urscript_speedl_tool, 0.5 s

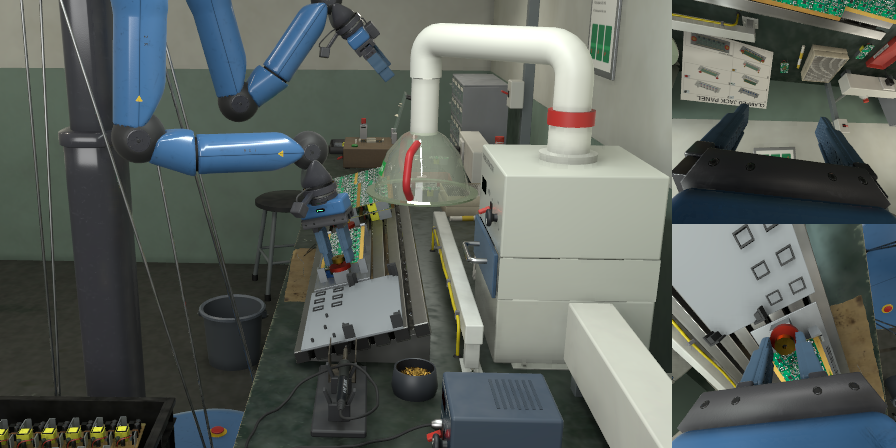R 7 508 1514, 26 96 -2, -92 26 31, 33. L 122 180 1979, 65 75 14, -2 -16 99, 94. Base. Camera 608, 0 28 96, 100 0 0

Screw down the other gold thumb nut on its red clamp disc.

speedl(in_tool([0.000, 0.000, 0.002, 0.01, -0.01, -2.00]), a=5) # right
rq_move(165) # right
speedl(in_tool([0.000, 0.000, 0.000, 0.00, 0.00, 0.00]), a=5) # left
rq_move(0) # left
set_base([0.000, 0.000, 0.000])
